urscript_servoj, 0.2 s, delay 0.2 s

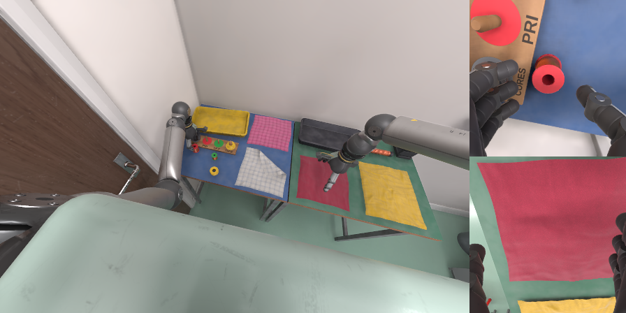R joints 88 51 -115 95 -64 -3 136, 513 -326 124, 0 1 -100, 100 -4 0, 126, tips 0 -75 145, 23 74 147, 0 74 147, -23 74 147. L joints 22 4 16 79 -13 -101 5, 579 352 73, 0 0 -100, -99 -14 -1, 59, tips 0 39 145, 23 -37 146, 0 -38 146, -23 -37 146. Torso joints 865. Base. Camera 123 14 777, 51 11 -85, 22 -98 0
servoj([1.5410, 0.8886, -2.0001, 1.6575, -1.1127, -0.0561, 2.3736]) # right
rq_move(0) # right
set_thumb([0.000, -0.075, 0.145]) # right
set_index([0.023, 0.074, 0.147]) # right
set_middle([0.000, 0.074, 0.147]) # right
set_ring([-0.023, 0.074, 0.147]) # right
servoj([0.3831, 0.0694, 0.2756, 1.3726, -0.2295, -1.7549, 0.0847]) # left
rq_move(136) # left
set_thumb([0.000, 0.039, 0.145]) # left
set_index([0.023, -0.037, 0.146]) # left
set_middle([0.000, -0.038, 0.146]) # left
set_ring([-0.023, -0.037, 0.146]) # left
set_torso([0.865])
set_base([0.000, 0.000, 0.0000])

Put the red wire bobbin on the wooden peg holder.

servoj([0.3775, 0.0777, 0.2668, 1.3293, -0.2224, -1.7073, 0.0944]) # left
rq_move(145) # left
set_thumb([0.000, 0.035, 0.145]) # left
set_index([0.023, -0.034, 0.146]) # left
set_middle([0.000, -0.034, 0.146]) # left
set_ring([-0.023, -0.034, 0.146]) # left
